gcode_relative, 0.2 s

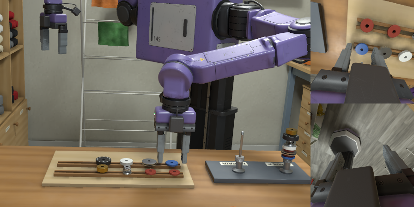R 362 -340 219, 0 0 -100, 0 -100 0, 94. L 463 311 36, 0 0 -100, 73 -68 0, 48. Base. Camera 1221 926 420, -72 -65 -25, -68 73 5

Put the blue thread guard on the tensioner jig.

T2 G91 G1 X0.2 Y0.0 Z-1.2
